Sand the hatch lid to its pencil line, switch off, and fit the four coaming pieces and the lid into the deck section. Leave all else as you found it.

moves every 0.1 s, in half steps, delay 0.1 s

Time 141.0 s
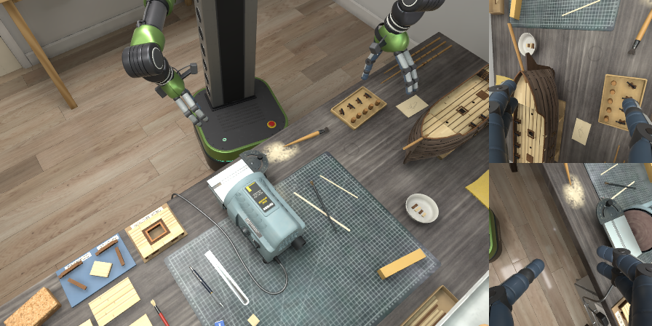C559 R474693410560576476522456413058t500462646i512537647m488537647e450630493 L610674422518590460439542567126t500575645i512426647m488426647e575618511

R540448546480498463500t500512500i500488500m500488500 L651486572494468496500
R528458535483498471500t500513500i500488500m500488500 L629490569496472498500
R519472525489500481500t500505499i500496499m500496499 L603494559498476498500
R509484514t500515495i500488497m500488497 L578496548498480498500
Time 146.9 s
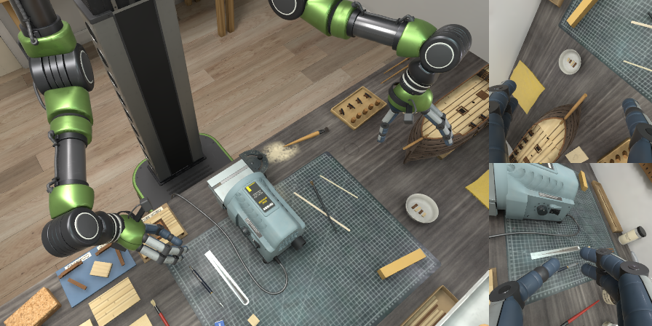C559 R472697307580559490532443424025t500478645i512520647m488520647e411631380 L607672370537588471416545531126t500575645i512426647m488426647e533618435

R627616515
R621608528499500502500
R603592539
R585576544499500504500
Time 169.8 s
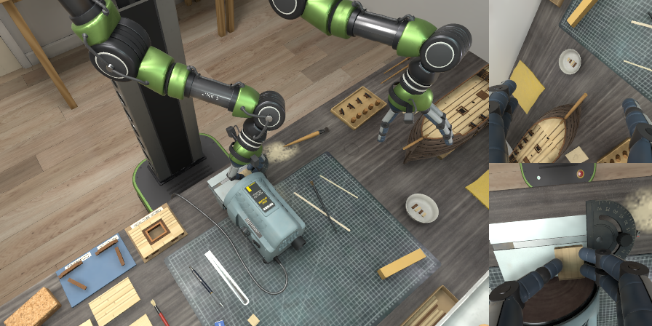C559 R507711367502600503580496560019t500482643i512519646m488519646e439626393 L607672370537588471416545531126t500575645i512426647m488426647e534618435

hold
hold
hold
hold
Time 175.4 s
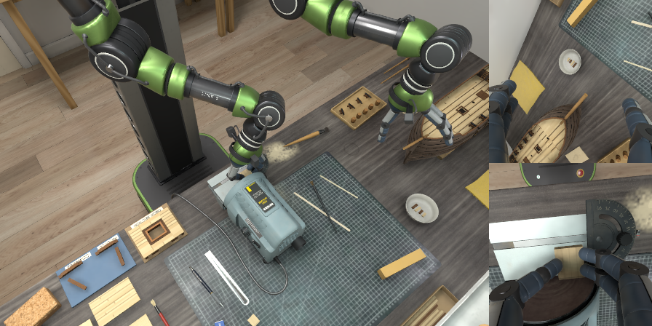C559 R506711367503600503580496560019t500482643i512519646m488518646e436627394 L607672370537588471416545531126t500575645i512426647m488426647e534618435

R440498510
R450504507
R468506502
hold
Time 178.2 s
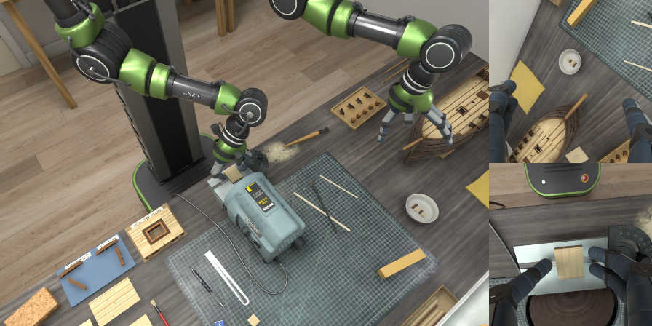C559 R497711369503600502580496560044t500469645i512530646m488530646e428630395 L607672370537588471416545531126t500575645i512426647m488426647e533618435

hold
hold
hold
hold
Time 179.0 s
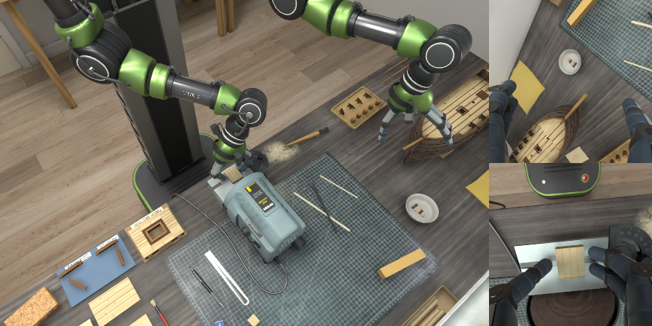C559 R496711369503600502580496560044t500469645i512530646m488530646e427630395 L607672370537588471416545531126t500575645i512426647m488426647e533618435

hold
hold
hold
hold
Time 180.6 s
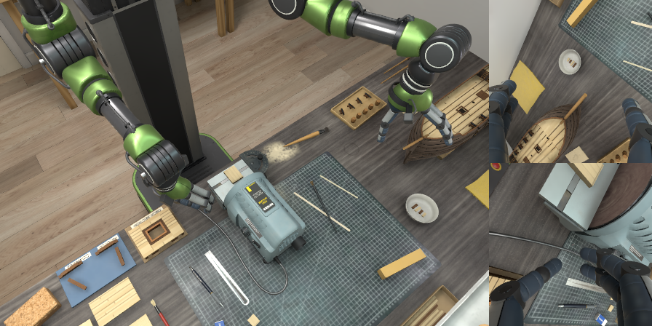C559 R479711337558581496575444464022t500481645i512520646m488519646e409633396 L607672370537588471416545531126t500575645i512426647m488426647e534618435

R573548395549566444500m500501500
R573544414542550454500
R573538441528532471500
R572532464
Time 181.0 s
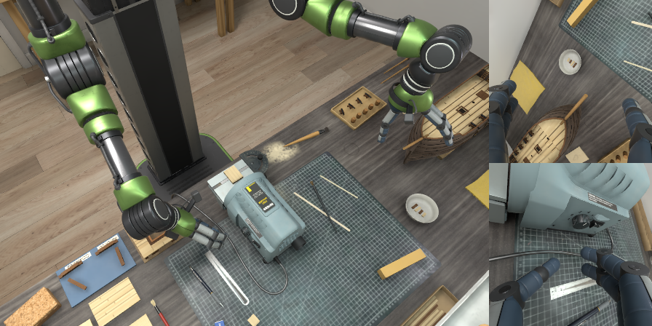C559 R491719321577563491539442429025t500478645i512521647m488520647e419629376 L607672370537588471416545531126t500575645i512426647m488426647e533618435

R555520486
R531510495
hold
hold
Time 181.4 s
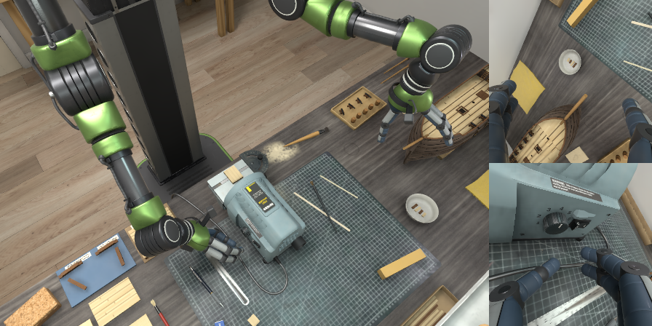C559 R499722317579560490533444424025t500478645i512521647m488520647e425625368 L607672370537588471416545531126t500575645i512426647m488426647e533618435

hold
hold
hold
hold
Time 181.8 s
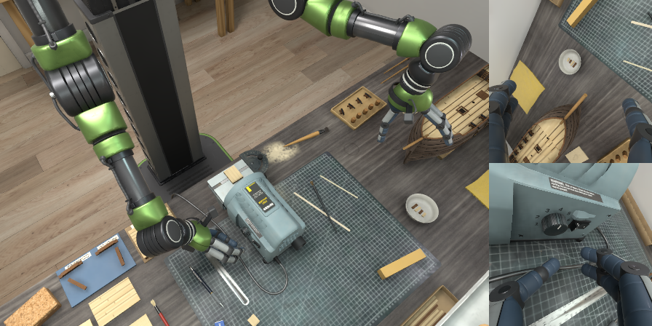C559 R499723317579560490533444425025t500478645i512521647m488520647e425625367 L607672370537588471416545531126t500575645i512426647m488426647e533618435

hold
hold
hold
R511504512
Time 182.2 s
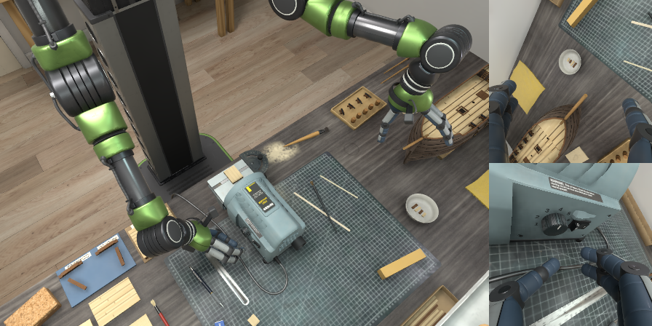C559 R499723317579560490533444425025t500478645i512521647m488520647e425625367 L607672370537588471416545531126t500575645i512426647m488426647e533618435

R522508522
R529508526
R530504524
R525500521
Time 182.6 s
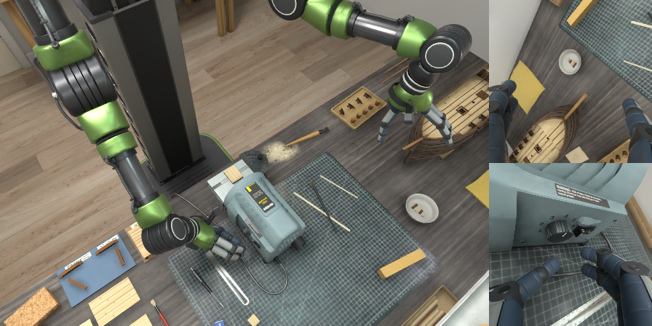C559 R502724320579560490534444425025t500478645i512521647m488520647e428624368 L607672370537588471416545531126t500575645i512426647m488426647e533618435

R520498517
R513498512
R504498508
R493496502
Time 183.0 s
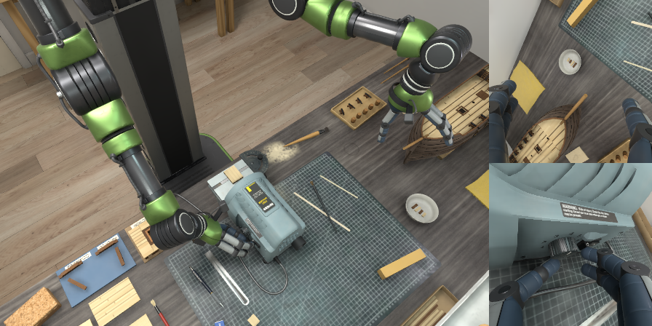C559 R505724322579560489533444424026t500478645i512522647m488520647e428624368 L607672370537588471416545531126t500575645i512426647m488426647e533618435

R478492497i500498500
R463486490
R456482486
R464484488
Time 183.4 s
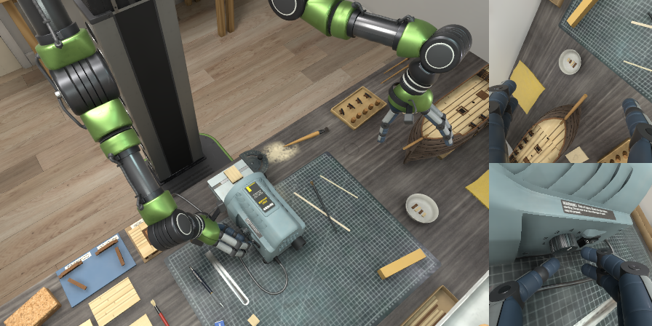C559 R502723321579560490534444425025t500478645i512520647m488520647e425626370 L607672370537588471416545531126t500575645i512426647m488426647e533618435

hold
hold
hold
R497498501
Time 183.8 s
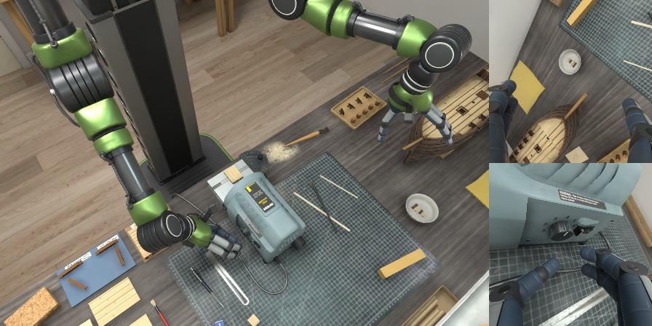C559 R499722320579560490533444425025t500478645i512520647m488520647e424626371 L607672370537588471416545531126t500575645i512426647m488426647e533618435

hold
hold
hold
hold
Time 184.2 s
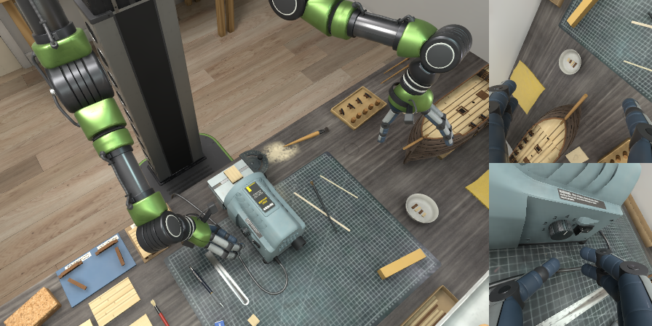C559 R499722320579560490533444425025t500478645i512520647m488520647e423627371 L607672370537588471416545531126t500575645i512426647m488426647e533618435

hold
R500500500
R512506502498500499500
R524512503
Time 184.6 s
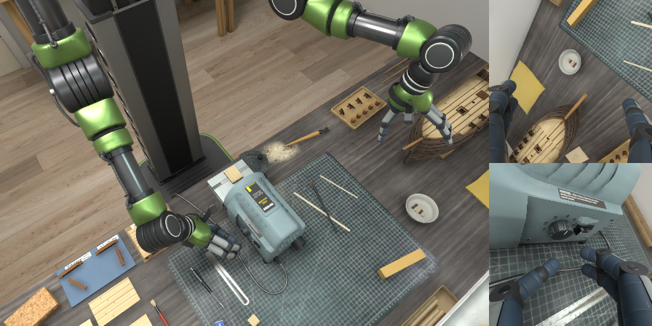C559 R499722319579560490533444425025t500478645i512520647m488520647e424626371 L607672370537588471416545531126t500575645i512426647m488426647e533618435

R531512510
R529508515
R526504517
R520500517
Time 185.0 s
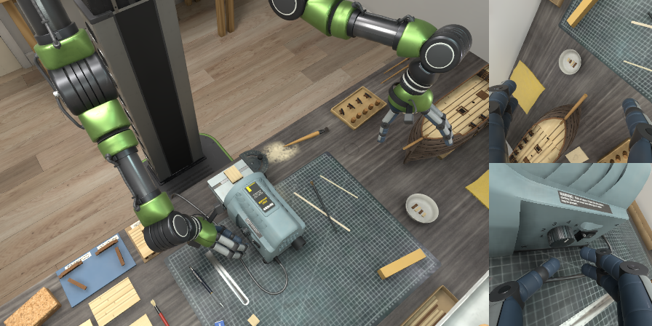C559 R503724321579560490533443425025t500478645i512520647m488520647e427625369 L607672370537588471416545531126t500575645i512426647m488426647e533618435

hold
R504498508
R491496501500500500500i500500499
R478494495i500501500
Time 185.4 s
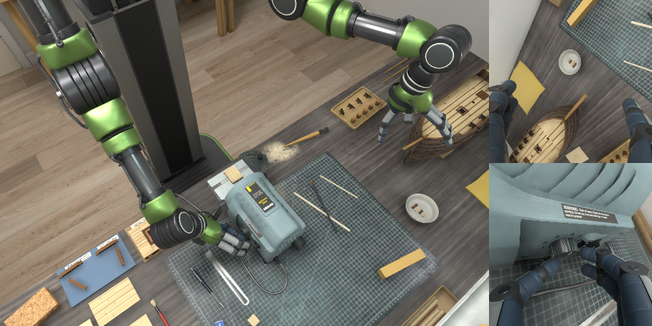C559 R505724322579560489533443425025t500478645i512520647m488520647e428625369 L607672370537588471416545531126t500575645i512426647m488426647e533618435

R464486489
R454482485
R462482486
hold
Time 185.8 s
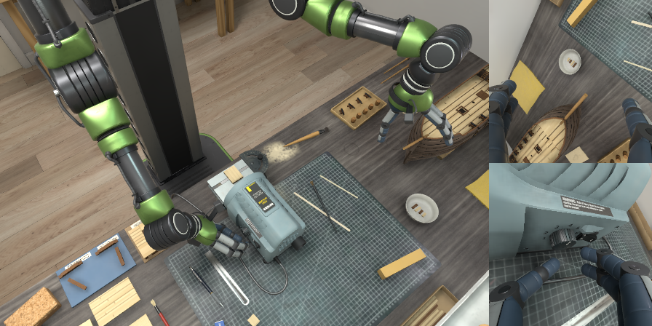C559 R500722320579560489533443425025t500478645i512521647m488520647e424627371 L607672370537588471416545531126t500575645i512426647m488426647e533618435

hold
hold
hold
hold
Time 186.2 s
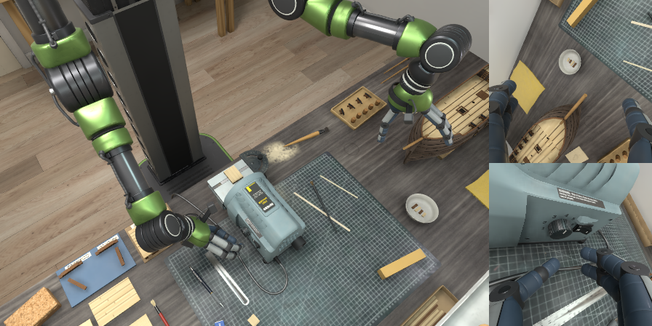C559 R498721319579560489533443425025t500478645i512521647m488520647e423627372 L607672370537588471416545531126t500575645i512426647m488426647e533618435

hold
hold
hold
hold
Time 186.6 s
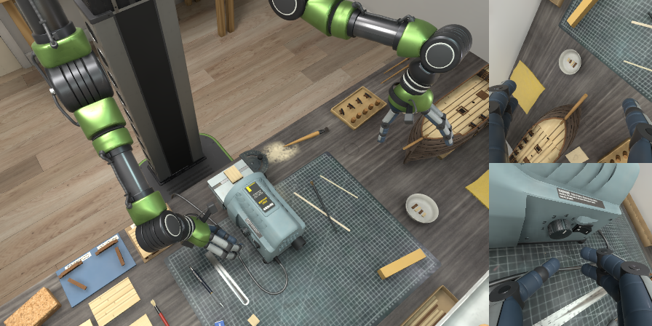C559 R498721319579560489533443425025t500478645i512521647m488520647e423627372 L607672370537588471416545531126t500575645i512426647m488426647e533618435

hold
hold
hold
hold
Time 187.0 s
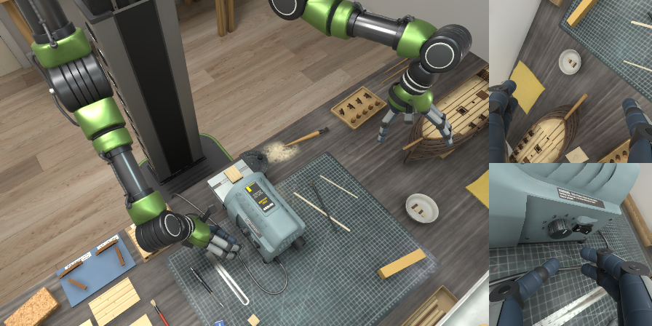C559 R498721319579560489533443425025t500478645i512521647m488520647e423627372 L607672370537588471416545531126t500575645i512426647m488426647e533618435

hold
hold
hold
hold
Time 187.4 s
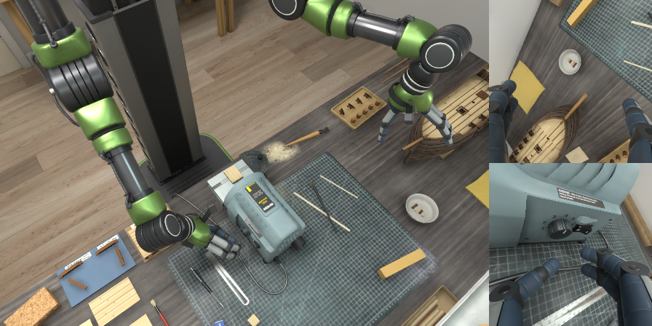C559 R498721319579560489533443425025t500478645i512521647m488520647e423627372 L607672370537588471416545531126t500575645i512426647m488426647e533618435

hold
hold
hold
hold
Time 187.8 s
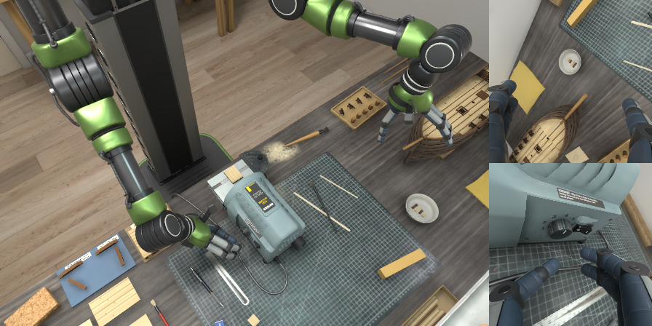C559 R498721319579560489533443425025t500478645i512521647m488520647e423627372 L607672370537588471416545531126t500575645i512426647m488426647e533618435

hold
hold
hold
hold
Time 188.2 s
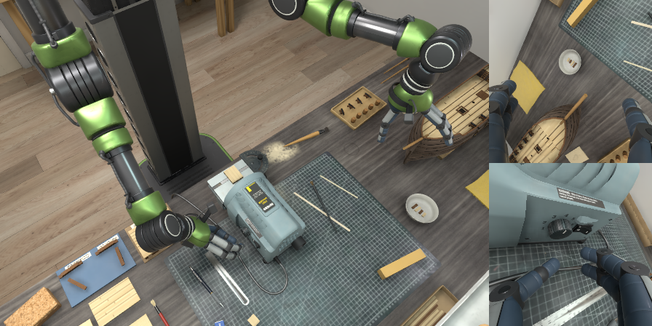C559 R498721319579560489533443425025t500478645i512521647m488520647e423627372 L607672370537588471416545531126t500575645i512426647m488426647e533618435

hold
hold
hold
hold
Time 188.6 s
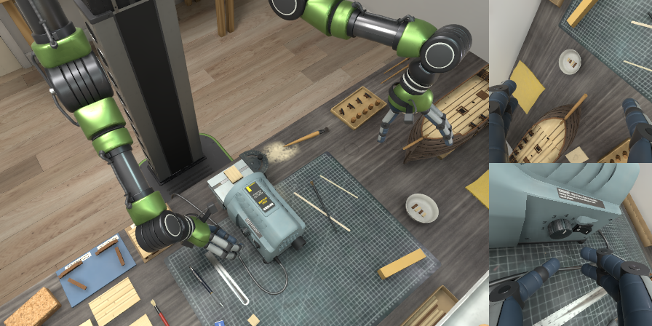C559 R498721319579560489533443425025t500478645i512521647m488520647e423627372 L607672370537588471416545531126t500575645i512426647m488426647e533618435

hold
hold
hold
hold
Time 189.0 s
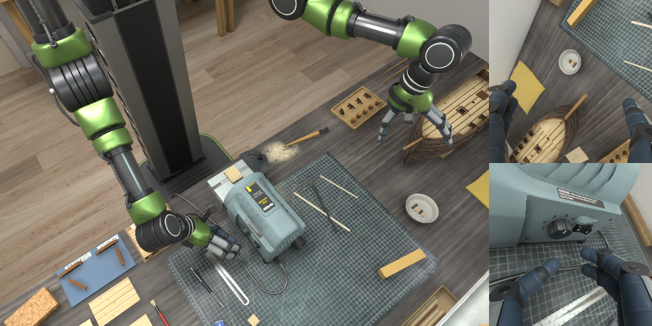C559 R498721319579560489533443425025t500478645i512521647m488520647e423627372 L607672370537588471416545531126t500575645i512426647m488426647e533618435

hold
hold
hold
hold
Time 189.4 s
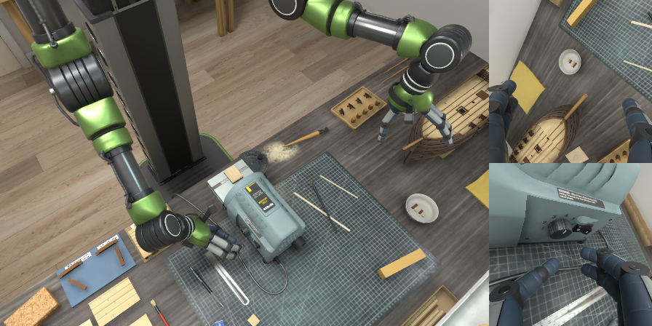C559 R498721319579560489533443425025t500478645i512521647m488520647e423627372 L607672370537588471416545531126t500575645i512426647m488426647e533618435

hold
hold
hold
hold
